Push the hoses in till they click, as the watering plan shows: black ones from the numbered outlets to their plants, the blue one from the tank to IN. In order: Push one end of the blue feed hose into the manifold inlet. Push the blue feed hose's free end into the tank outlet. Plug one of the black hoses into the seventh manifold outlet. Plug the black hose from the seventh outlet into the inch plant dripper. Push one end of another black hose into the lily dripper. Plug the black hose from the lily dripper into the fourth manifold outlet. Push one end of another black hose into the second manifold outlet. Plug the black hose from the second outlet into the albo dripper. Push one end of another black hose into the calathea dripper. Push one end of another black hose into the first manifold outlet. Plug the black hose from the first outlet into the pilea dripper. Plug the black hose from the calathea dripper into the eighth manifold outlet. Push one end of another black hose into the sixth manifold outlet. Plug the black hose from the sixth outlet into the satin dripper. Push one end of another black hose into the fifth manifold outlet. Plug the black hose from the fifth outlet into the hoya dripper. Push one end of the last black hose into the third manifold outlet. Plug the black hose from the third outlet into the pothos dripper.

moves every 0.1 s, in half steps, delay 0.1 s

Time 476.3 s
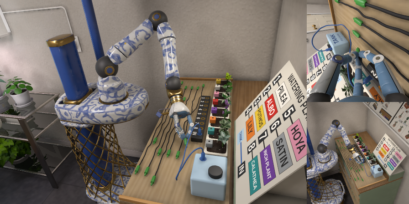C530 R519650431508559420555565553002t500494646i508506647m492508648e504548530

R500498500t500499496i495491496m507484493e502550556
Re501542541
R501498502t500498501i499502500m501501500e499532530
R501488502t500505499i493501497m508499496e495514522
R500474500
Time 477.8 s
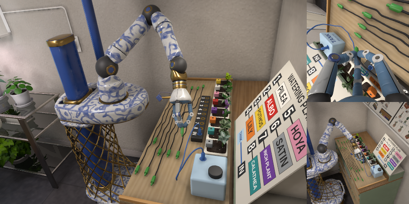C530 R517636434494582443536555575002t500489645i508502646m492504647e497541535

R498486501523496515500
R498488501520496512500
R498494501514498507500
R498498501
hold
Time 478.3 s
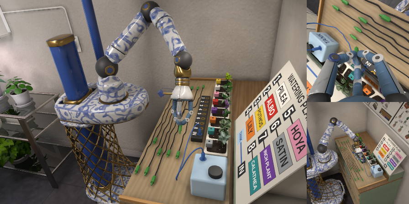C530 R517634435486589457528545585002t500489645i508502646m492504647e496536526

hold
hold
hold
hold
R507480505504496502500
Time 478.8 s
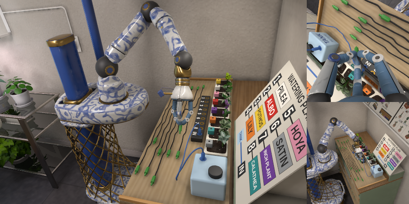C530 R517634435486590458528545585002t500489645i508502646m492504647e496536526

R513458513510492502500
R521442522516488500500e466466494
R527438527520484499500
R542454538527478501500
R551478546534472500500
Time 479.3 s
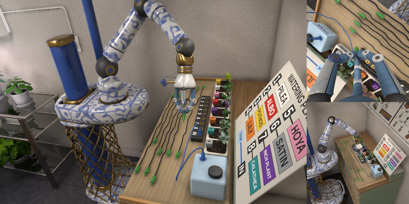C530 R522621440490594468518534592002t500489645i508502646m492504647e489529524

R556494552537468498500
R555504550536468496500e501492457
R554530549532470494500e519508463
R547558541526476494500e528520468
R537572532516486494500e535528479
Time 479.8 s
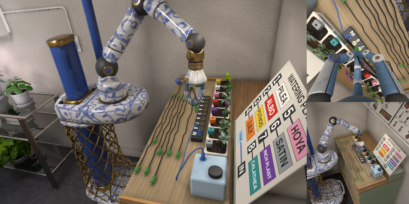C530 R537624454498600495492505600002t500489645i508502646m492504647e489526514

R526570522507496496500e532530492
R520556517e527526498
R516538513
R511518507
hold
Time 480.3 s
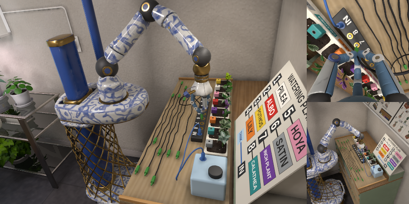C530 R543638460500600500488500599002t500489645i508502646m492504647e496533512

hold
hold
hold
hold
hold
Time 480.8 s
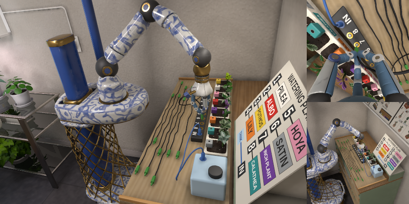C530 R544638460500600500488500599002t500489645i508502646m492504647e497533512

hold
hold
hold
hold
hold
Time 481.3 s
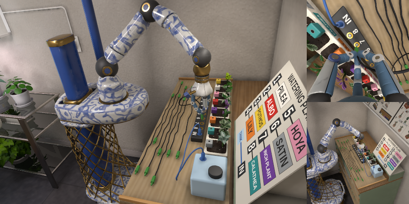C530 R544638460500600500488500599002t500489645i508502646m492504647e497533512

R493508498
R489514496
R493514498
R500510503
R503508503
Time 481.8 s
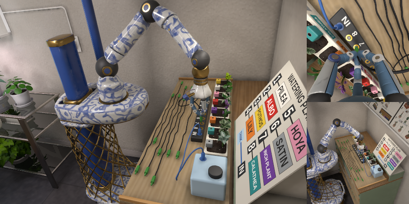C530 R542641459500600500488500599002t500489645i508502646m492504647e497534511

R504508502
R503508500
R501506502
hold
hold
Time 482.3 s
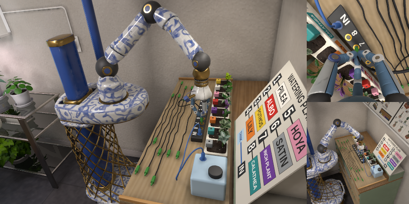C530 R543643460500600500488500599002t500489645i508502646m492504647e498535511

hold
hold
hold
R499502496
R498504494
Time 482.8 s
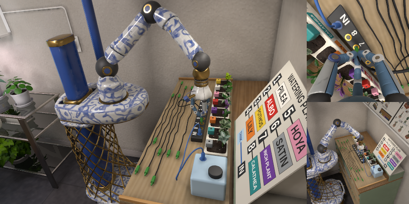C530 R543643460500600500488500599002t500489645i508502646m492504647e498535511

R498504494
R498504494
R499508496
R499512498
R500516500
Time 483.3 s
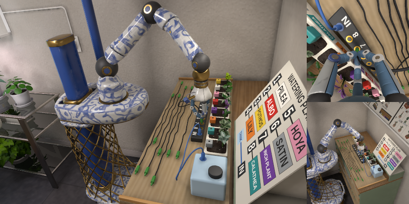C530 R543643459500600500488500599002t500490645i508502646m492504646e499535510

R500518500
R500518500
R500518500
hold
hold
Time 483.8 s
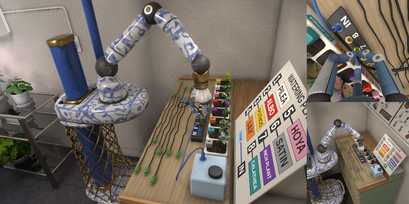C530 R543645459500600500488500599002t500489645i508502645m492504646e499536510

hold
R500512500
R500516500
hold
hold
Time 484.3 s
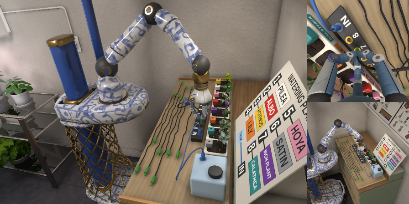C530 R543646459501600500488500599002t500489645i508502645m492504646e500536510

R500508500
R498500501
R500496500e501502507
R500494500
hold
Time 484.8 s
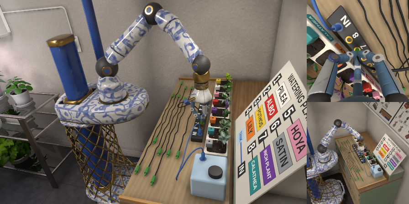C530 R543645459500600500488500599002t500489645i508502646m492504646e500536510

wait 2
Rt500502499i494499497m506497497
R500500500t500498500i499502499m501500498
Rt500494501i505505500m495503500
Rt500493501i507506500m493505500
Ri508506501m492505501
Ri505503501m495503501
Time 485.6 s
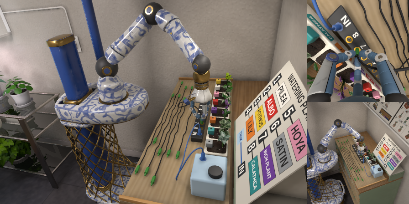C530 R543645459500600500488500599013t500484646i512507646m488507646e500536510

R498496501t500498501i503502501m497502501
R499476498t500493500i506504500m494503500
R499452496t500488500i511506500m489506500
R503432485t500488500i511506500m489506500
R504422473
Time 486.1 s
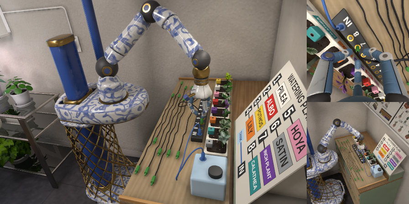C530 R543638458500600500488500599034t500474646i522512646m478512647e497534511

R503426472t500496500e483484496
R502434480
R502460490
hold
R502500499
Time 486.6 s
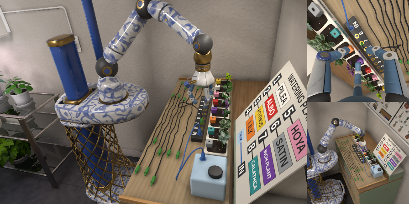C530 R543622453500600500488500599047t500468646i527516647m473516647e493529509

hold
Rt500490500i493496500m507496500
Rt500487500i494497501m506497501
Rm506497501
Ri494497501m507496500
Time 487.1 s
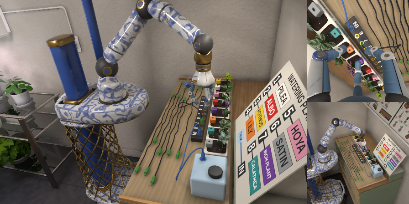C530 R544623453500600500488500599046t500459647i523513647m477513648e493529509

Ri493496500m508495499
Ri492495499m507496499
Rm505497499
hold
hold
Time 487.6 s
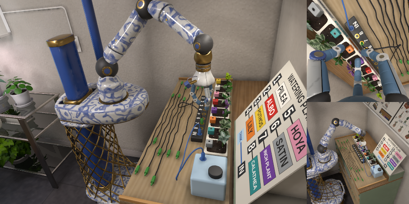C530 R544623453500600500488500599035t500456646i514508647m486508647e493529509

hold
R502500512500512500500
R505500527499524498500
R508498540499536498500
R508498548500546500500
R512500558500556500500e501508548
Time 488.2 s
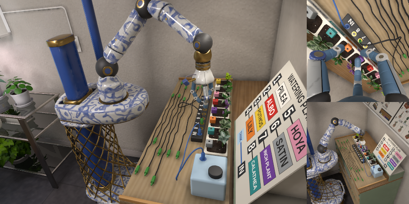C530 R544623458501600500504500600034t500455646i514508647m487508647e492529513

R515500565499564498500e501510557
R515498571499568498500e496512558
R512498571500568500500e495514556
R513500572502568499500e495516556
R516500572500570497500
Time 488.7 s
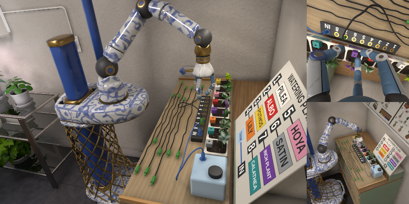C530 R548623475500600499558501581034t500455646i514508647m487508647e491532527

R515500571500568497500
R514498569500568497500
R515498571502568499500e492524553
R515500571502568499500e494530555
R515500571499568498500
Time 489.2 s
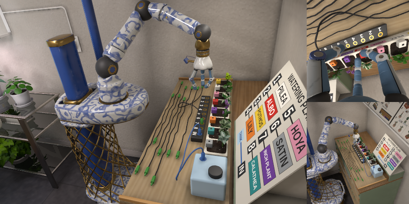C530 R552622494500600499595500530034t500455646i514508647m487508647e488536542

R514500569500568497500
R514500569500568497500
R513500572502568499500e489532543
R515500571500568497500e491534542
R515500571500568497500e490532537
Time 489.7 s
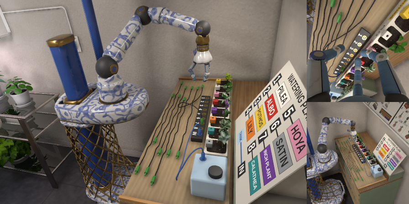C530 R555623514499600499594500467034t500455646i514508647m487508647e486544555

R515500571502568496500e490530535
R513500572502570496500e490530532
R512500571500568497500e492530528
R513502572500568497500e495530525
R515512571502568496500e496534524
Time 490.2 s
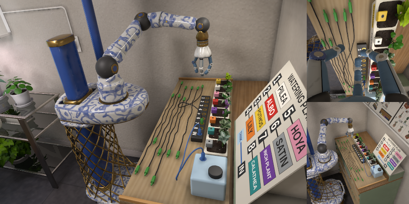C530 R559623533499600498556499417034t500455646i514508647m487508647e483553564

R515526571502568496500e499540524
R514552567500566497500e501546523
R513574562500562497500e504556523
R509582555502552496500e502556522
R507574546503542497500e503550516
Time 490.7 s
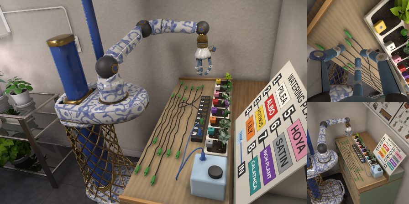C530 R563633551499600497498497400034t500455646i514508647m487508647e483565571

R507558533503534497500
R506544523500524497500
R503524513500514497500
R499508506
hold
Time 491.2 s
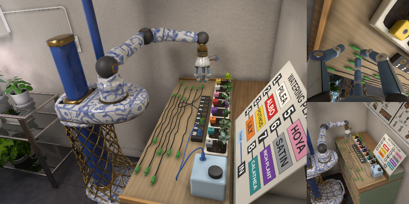C530 R564647559499600498470498404034t500455646i514508647m487508647e483575573

hold
R498508491502498509500
R496520483506498516500
R498526478505498519500
R496526483504496517500
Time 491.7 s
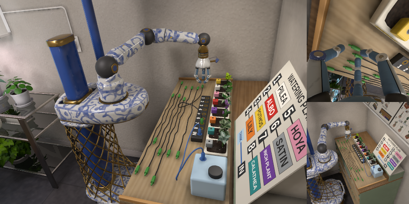C530 R564649558494600500471498404034t500455646i514508647m487508647e487575571

R495524488505498512500
R498522491504500507500
R500518497
R500514500
hold
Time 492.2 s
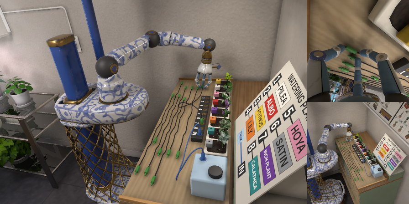C530 R563655555484599502473498404034t500455646i514508647m487508647e493578566

hold
hold
hold
Ri496498500m504498500
hold
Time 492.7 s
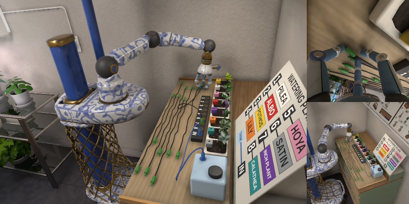C530 R563656555484599503473498404034t500455646i514508647m487508647e493578567

Rt500500501i496498500m504498500
Rm503498500
Rt500501501i498499500
Rt500501500m501499500
Rt500501499
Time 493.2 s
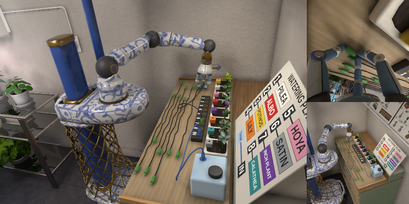C530 R563656555485599503473498404028t500455647i509505647m491505647e493578567

hold
Rt500501498
hold
hold
R501496494515502496500e497492500
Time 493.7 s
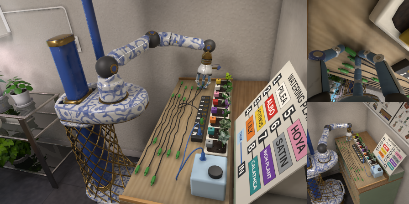C530 R563656555485599503473498404027t500456646i509505647m491505647e493578567

R501492492529504491500t500500501
R499490490536506491500
R499494490536506491500t500499501
R499494490536506491500
R499492490538506489500
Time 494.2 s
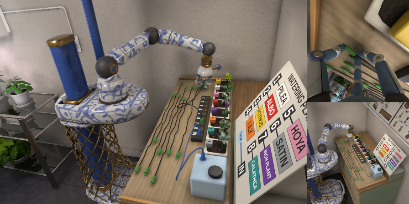C530 R563655554492596526470523408027t500456646i509505647m491505647e493572564

R499492490538506489500e518478472
R499494490538506489500e520486471
R498494491536506491500e525486464
R498492491536504491500e525490464
R498492491536504491500
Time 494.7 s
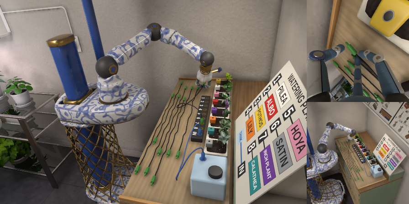C530 R563652553504582558469556423028t500455646i509505647m491505647e498566556

R499494493535506492500
R499496496522504495500
hold
hold
hold
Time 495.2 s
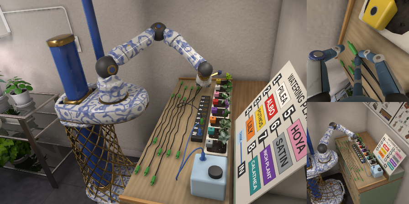C530 R564650552511566574471574439028t500455646i509505647m491505647e503565549

Rt500507500i498499499m502499499
Rt500504503
Rt500504503i498499500
Rt500504503m502499500
Rt500504502
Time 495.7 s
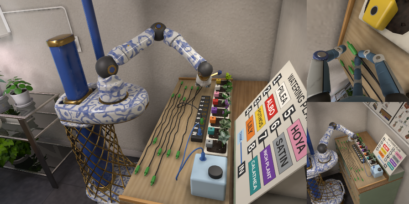C530 R564650552511566574471574439024t500459649i509504647m491505647e503565549

Rt500506501
Rt500508500
Rt500509500
Rt500509500
Rt500509499
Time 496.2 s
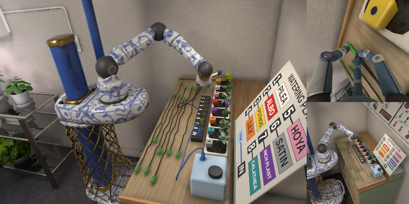C530 R564650552511566574471573439017t500469650i509504648m491504648e503565549

Rt500510499
Rt500510498
R500498500t500509497i496499499m504499499
R500488500t500507497i493497499m506497499
R500474500m506497499
